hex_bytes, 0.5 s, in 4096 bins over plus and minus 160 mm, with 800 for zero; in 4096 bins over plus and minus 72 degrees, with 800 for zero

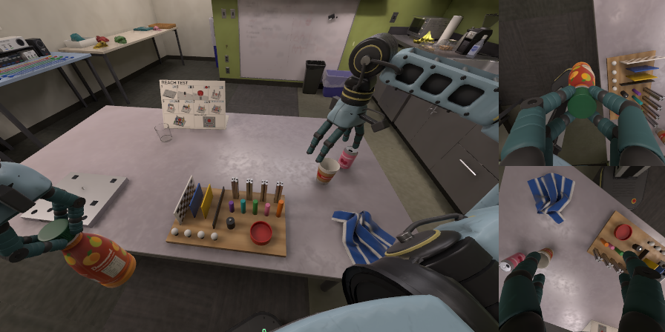R 234 310 386, 0 100 0, -90 0 -43, 112, tips 19 -66 131, 19 66 131, -19 66 131, -19 -66 131. L -308 278 128, 0 100 -1, 28 1 96, 16, tips 19 16 130, 19 -16 130, -19 -13 130, -19 12 130. Base. Camera 1425, 0 71 71, 100 0 0

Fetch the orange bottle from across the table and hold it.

7FA8048008008008000008008008008008008008008008008008008008077FE802800800800FEF8008008008008008008008008008008008008AD8DC7F1
